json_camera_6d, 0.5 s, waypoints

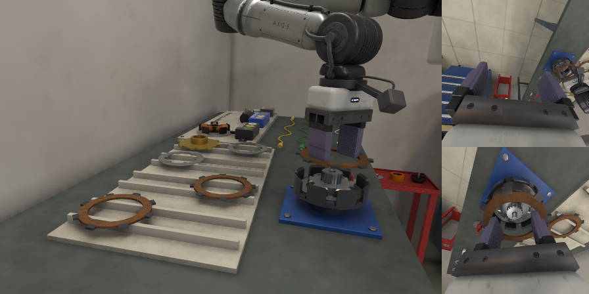R 187 6 518, -3 96 27, -88 10 -46, 55. L 461 -156 252, -2 96 27, -96 -10 27, 94. Base. Camera 249, 2 -96 -27
{"right": {"position": [0.187, 0.006, 0.518], "rotation": [0.468, 0.248, -0.848, -0.883, 0.099, -0.458], "gripper": 0.055}, "left": {"position": [0.461, -0.156, 0.252], "rotation": [-0.287, 0.252, -0.924, -0.958, -0.097, 0.271], "gripper": 0.094}, "base": [0.000, 0.000, 0.000]}

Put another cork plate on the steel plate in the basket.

{"right": {"position": [0.187, 0.030, 0.525], "rotation": [0.467, 0.248, -0.849, -0.884, 0.100, -0.457], "gripper": 0.059}, "left": {"position": [0.461, -0.156, 0.251], "rotation": [-0.287, 0.252, -0.924, -0.958, -0.097, 0.271], "gripper": 0.094}, "base": [0.000, 0.000, 0.000]}
